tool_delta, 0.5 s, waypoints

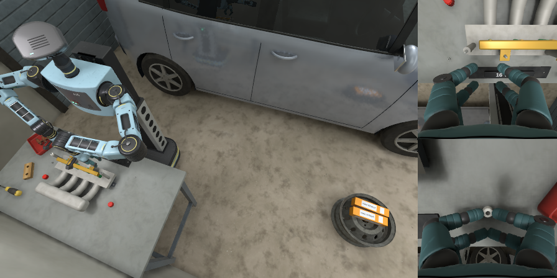R -981 1123 586, 0 100 0, -94 0 35, 10, tips 19 -12 108, 19 14 109, -19 7 108, -19 -6 108. L -659 949 398, 0 100 0, -93 0 36, 32, tips 19 24 131, 19 -24 131, -19 -24 131, -19 24 131. Base. Camera 1950, -6 88 47, 100 6 0

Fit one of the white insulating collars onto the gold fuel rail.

R531480427500500500490t500501500i500498498m500498499r500501499 L500500500500500500501t500500500i500500500m500499500r500500500
